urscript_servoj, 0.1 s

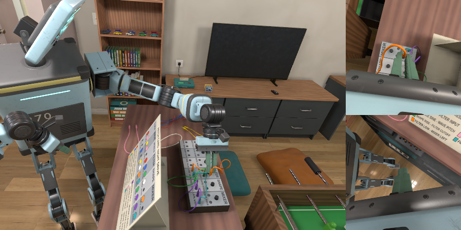R joints 99 31 -78 131 -86 69 -9, 288 9 186, -16 50 -85, 95 30 0, 0. L joints 87 51 -46 67 77 -80 -21, 649 438 190, 45 -24 -86, -47 -88 0, 9. Torso joints 469. Base. Camera 1005 -9 781, -68 48 -55, 54 84 7
servoj([1.7296, 0.5406, -1.3612, 2.2818, -1.5070, 1.2109, -0.1613]) # right
rq_move(255) # right
servoj([1.5105, 0.8839, -0.7977, 1.1640, 1.3391, -1.3904, -0.3614]) # left
rq_move(235) # left
set_torso([0.469])
set_base([0.000, 0.000, 0.0000])

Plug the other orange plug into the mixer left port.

rq_move(254) # right
servoj([1.5804, 0.8350, -0.8597, 1.0460, 1.2759, -1.5012, -0.3619]) # left
rq_move(255) # left
set_base([0.000, 0.000, -0.0003])
